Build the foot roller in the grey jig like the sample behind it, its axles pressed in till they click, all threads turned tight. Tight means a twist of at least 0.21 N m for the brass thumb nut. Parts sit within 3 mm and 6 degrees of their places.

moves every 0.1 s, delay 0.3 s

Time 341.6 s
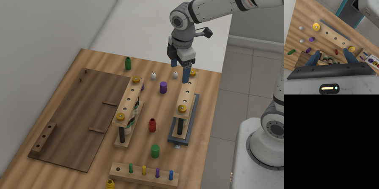C547 R530715477500600500537500407080e594608429

done
